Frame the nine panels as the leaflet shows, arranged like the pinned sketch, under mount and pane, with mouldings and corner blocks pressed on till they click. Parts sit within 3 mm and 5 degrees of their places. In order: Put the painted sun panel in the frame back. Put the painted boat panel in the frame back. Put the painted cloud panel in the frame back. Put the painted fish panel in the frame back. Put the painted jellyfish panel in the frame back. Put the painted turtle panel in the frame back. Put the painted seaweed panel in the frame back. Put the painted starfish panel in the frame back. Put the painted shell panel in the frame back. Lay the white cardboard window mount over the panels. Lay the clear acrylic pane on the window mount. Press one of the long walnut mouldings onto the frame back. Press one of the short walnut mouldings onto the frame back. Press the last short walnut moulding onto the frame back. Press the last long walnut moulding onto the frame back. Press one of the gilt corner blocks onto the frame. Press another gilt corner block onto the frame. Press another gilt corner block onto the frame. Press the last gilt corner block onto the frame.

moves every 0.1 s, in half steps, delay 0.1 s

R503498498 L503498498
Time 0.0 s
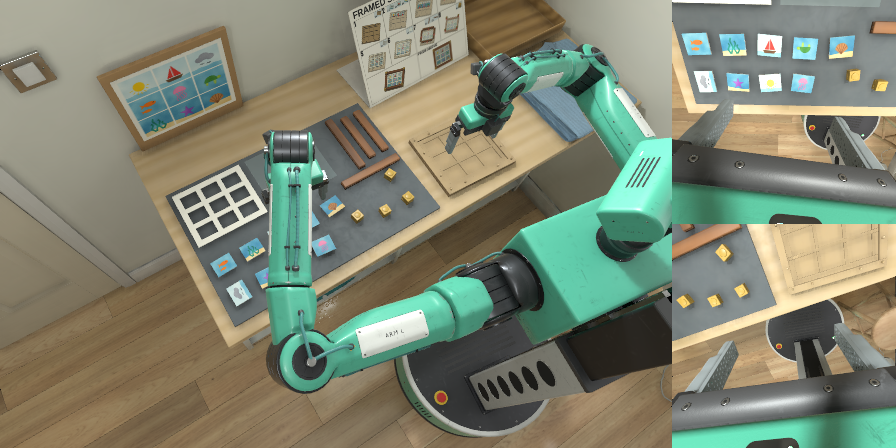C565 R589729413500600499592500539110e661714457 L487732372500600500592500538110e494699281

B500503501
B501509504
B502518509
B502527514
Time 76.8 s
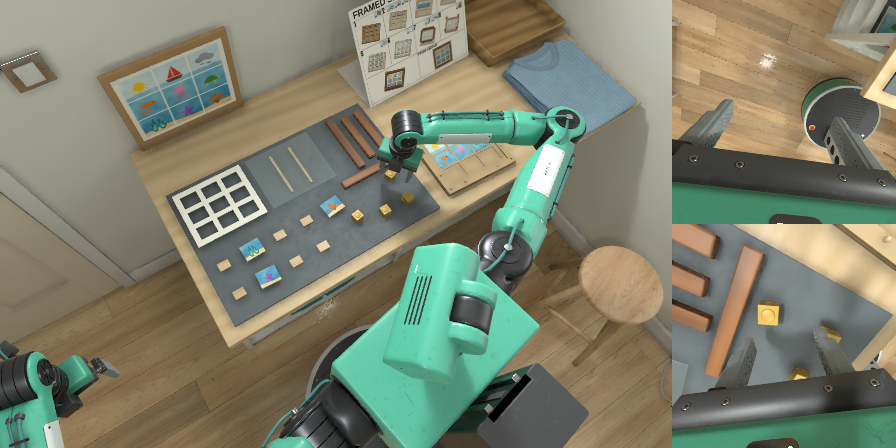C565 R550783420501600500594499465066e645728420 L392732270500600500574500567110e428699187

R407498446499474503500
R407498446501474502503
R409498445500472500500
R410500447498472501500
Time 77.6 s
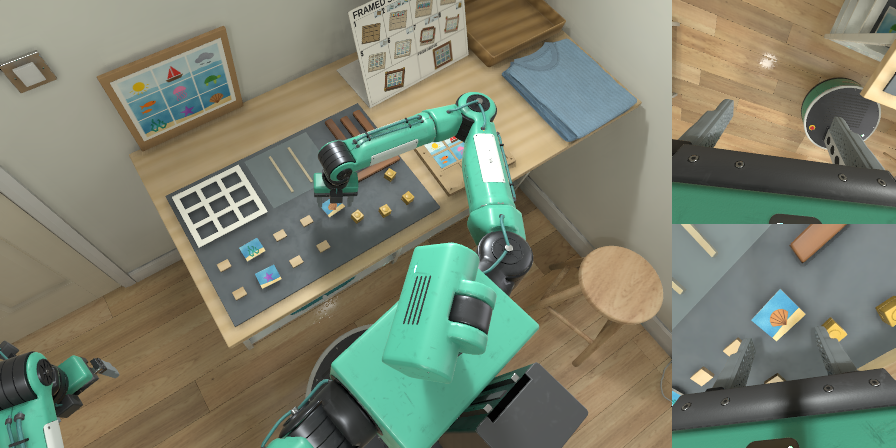C565 R507783397501600500600499507069e595731434 L392732270500600500574500567110e428699187

R410498447499474503500
R410498447501474502500
R408498448501472502500
R408498448499472503500
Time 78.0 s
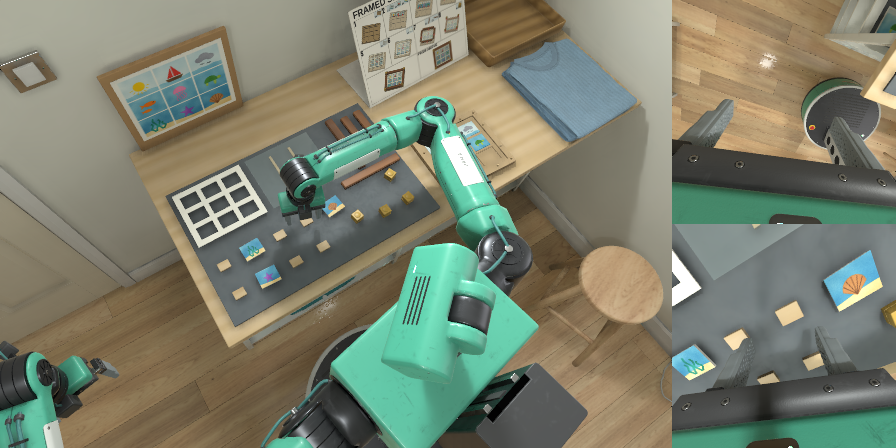C565 R486783385501600500596499528069e570732431 L392732270500600500574500567110e428699187

R410498447499474503500e401496459
R410500447500474500500e405496455
R413504449500474500500e409498450
R421510454499476503500
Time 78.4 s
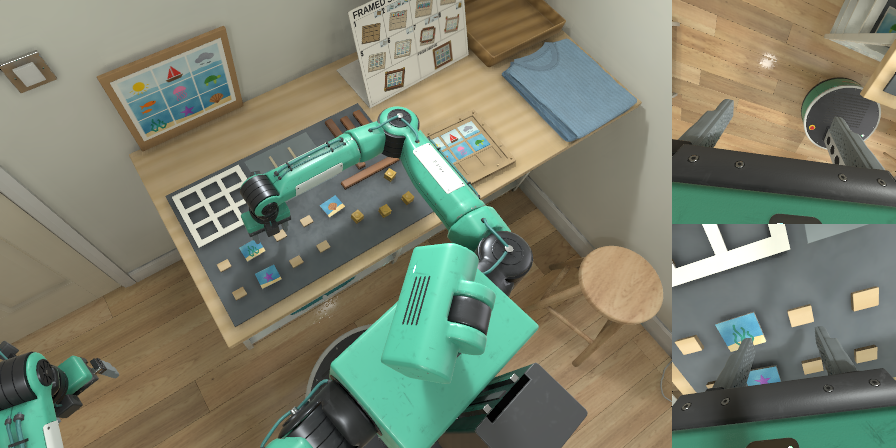C565 R465783373501600500588499547069e547732422 L392732270500600500574500567110e428699187

R447516471499484503500
R476518487501492502500
R493512497
hold
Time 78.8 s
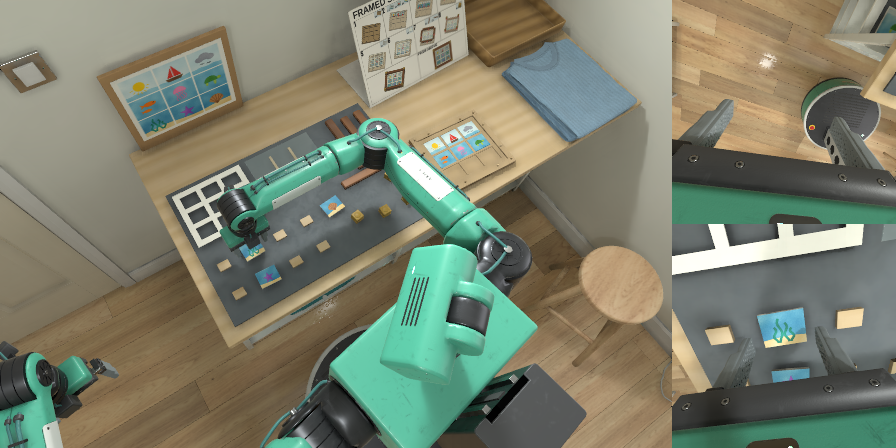C565 R454787368501600500583499556069e535733414 L392732270500600500574500567110e428699187

hold
hold
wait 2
R505498501
hold
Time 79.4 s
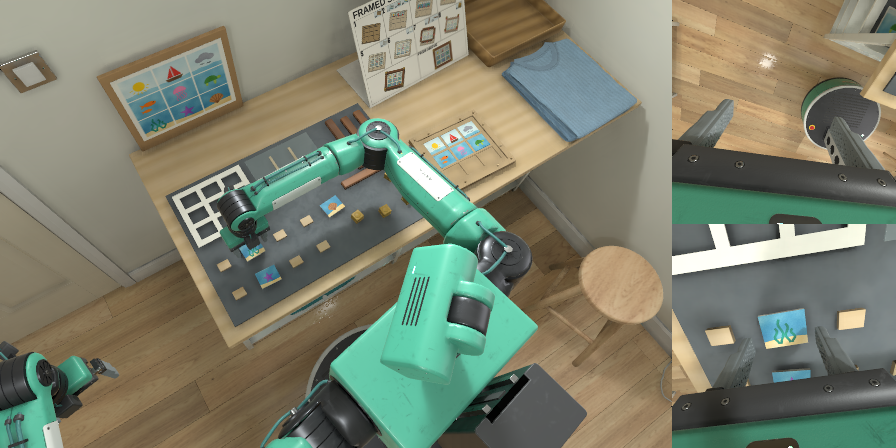C565 R454787368500600500583499556069e535733414 L392732270500600500574500567110e428699187

hold
hold
R503512501
R501524502498500501500
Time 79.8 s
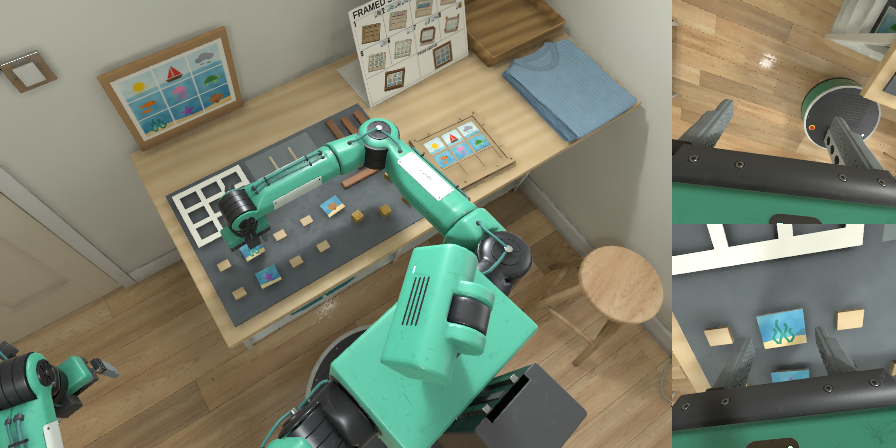C565 R455787368500600500583500556069e535733414 L392732270500600500574500567110e428699187

R499526503
R501522502
hold
R502502499
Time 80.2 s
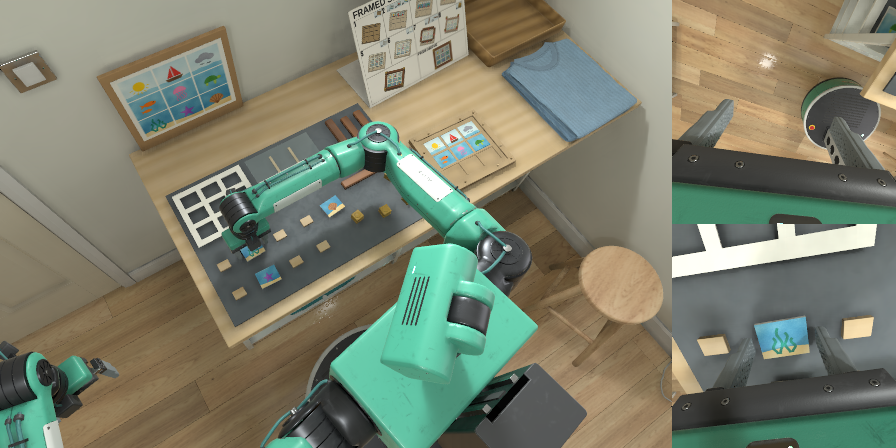C565 R454793368500600499583500556069e536737414 L392732270500600500574500567110e428699187

R502498499501502502485
hold
R503498501500500500500
hold
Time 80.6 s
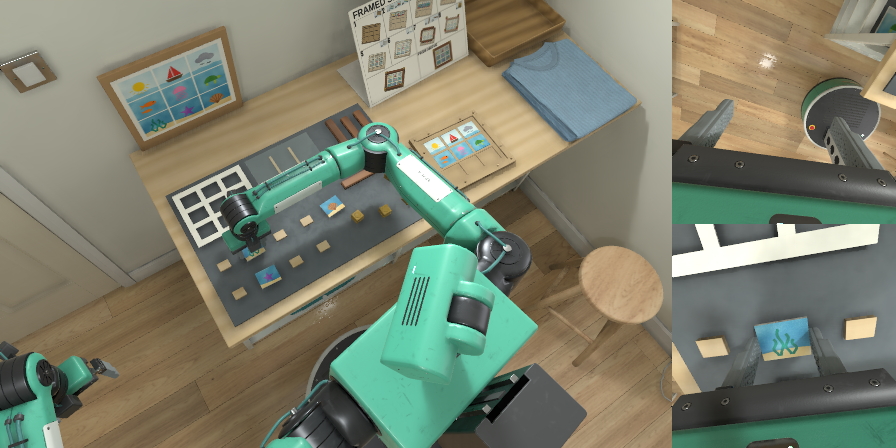C565 R454793368500600500583500555056e536737414 L392732270500600500574500567110e428699187

hold
hold
R503484501
R508468502
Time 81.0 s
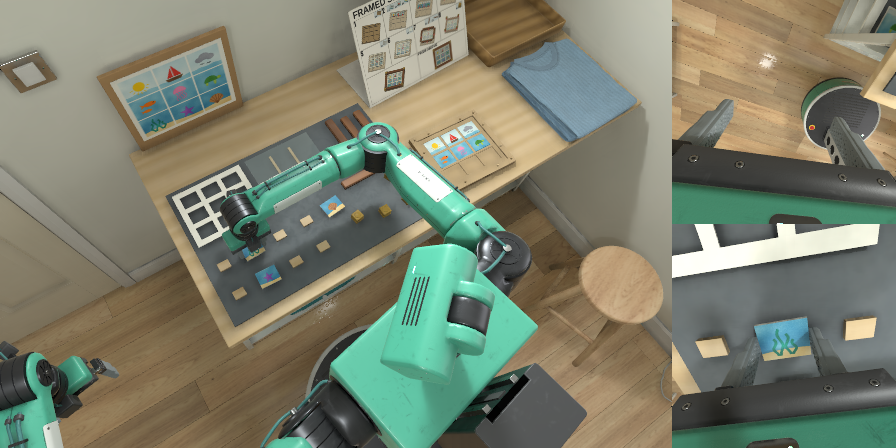C565 R454793368500600500583500556056e535737414 L392732270500600500574500567110e428699187

R533454513
R559452525e547474535
R581468538500502500500e569482545
R595486541e582494546
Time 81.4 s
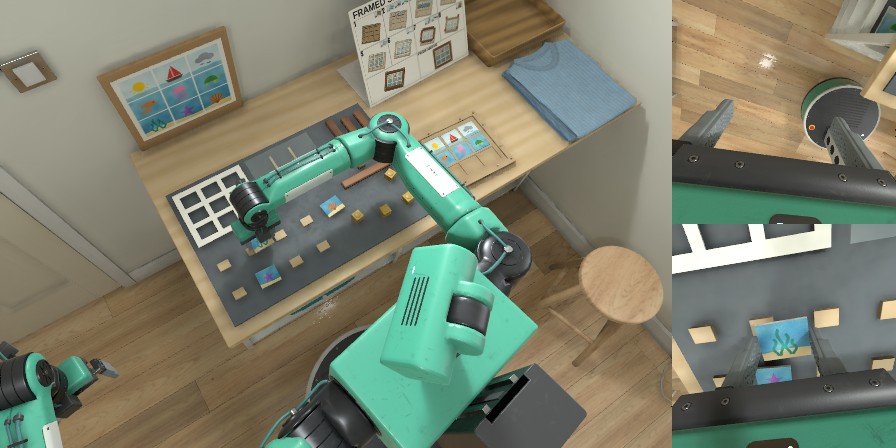C565 R463784372499600500583501555056e541733418 L392732270500600500574500567110e428699187

R599496543e590502544
R599498543500502500500e594500539
R599500543
R600500542
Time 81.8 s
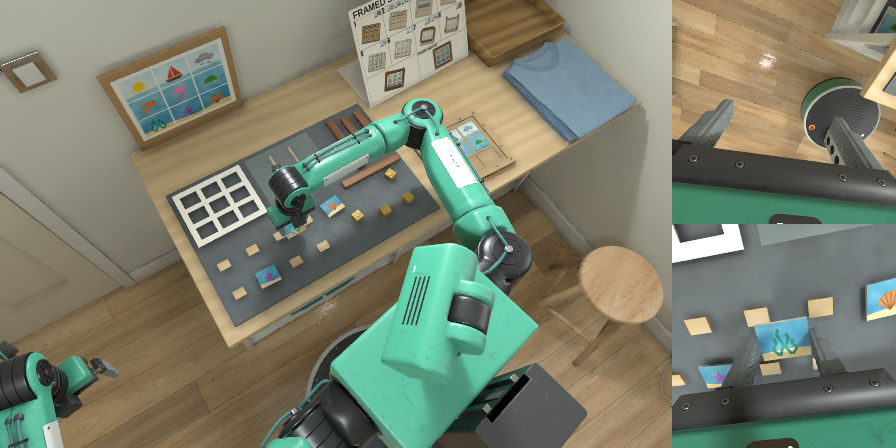C565 R484783381499600500584501554056e562732428 L392732270500600500574500567110e428699187

R600500542499502498500
R600500545
R600500545
R599500543500502500500e613494502
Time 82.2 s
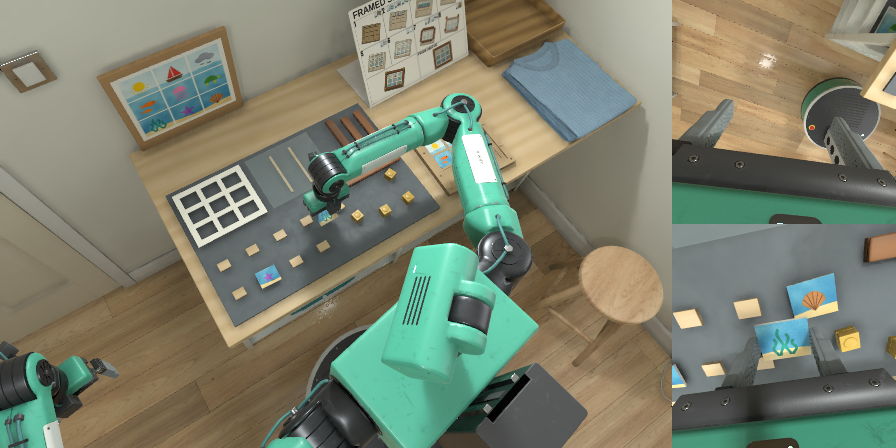C565 R506783391499600499585501553056e586732433 L392732270500600500574500567110e428700187

R599500543e616486495
R599500543499502498500
R599500543
R599498543502502499500
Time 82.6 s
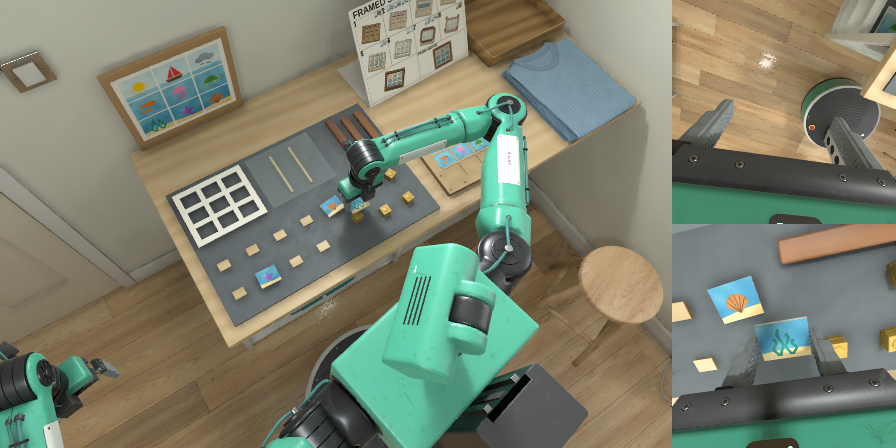C565 R528783400499600499585501552056e613730432 L392732270500600500574500567110e428700187

R598498542
R598498542500502500500
R599500543
R598500542499502498500
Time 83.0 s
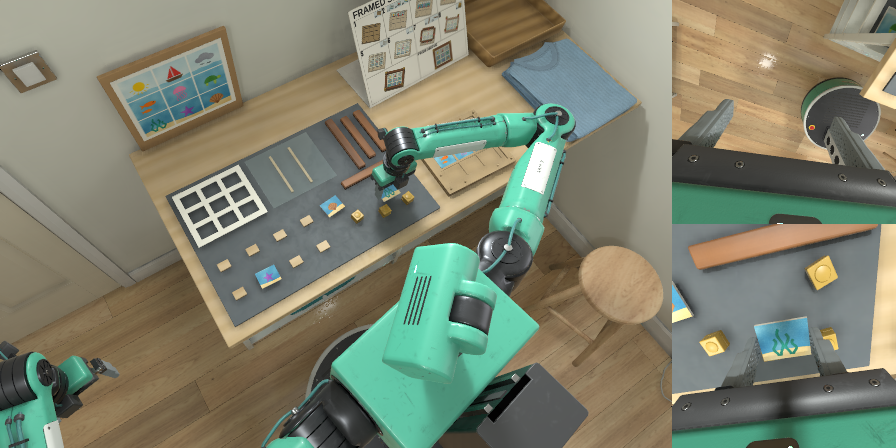C565 R550783410499600500586501551056e639728423 L392732270500600500574500567110e428699187

R598500542
R599500543
R598498542500502500500
R598498542
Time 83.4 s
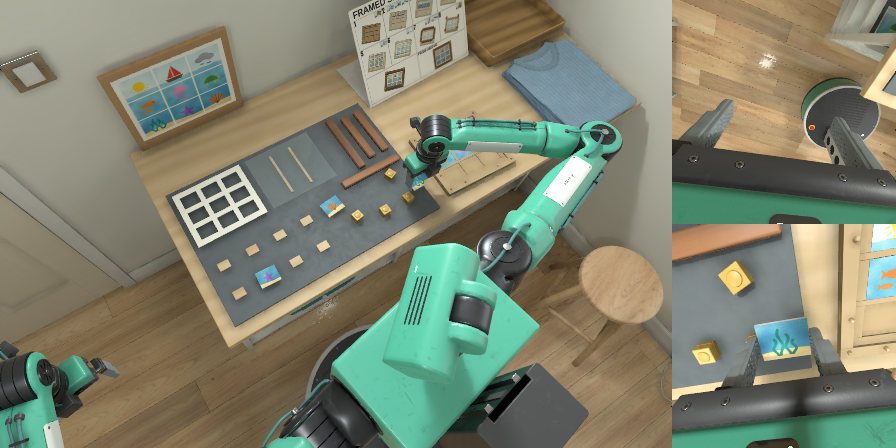C565 R571783419499600499586501550056e662725408 L392732270500600500574500567110e428699187

R598500542502502499500
R595504541e554490435
R585520537500502500500
R571536532
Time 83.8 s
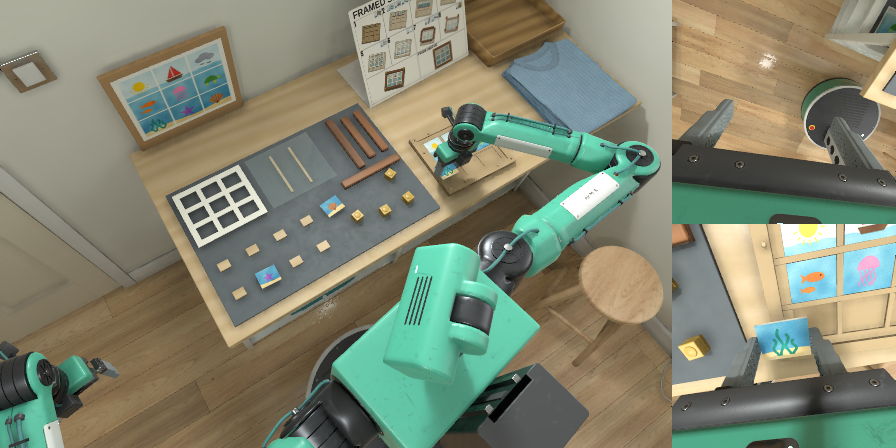C565 R593784428499600499587501549056e676721392 L392732270500600500574500567110e428699187

R546540519
R519530507
R503516501
R499504498
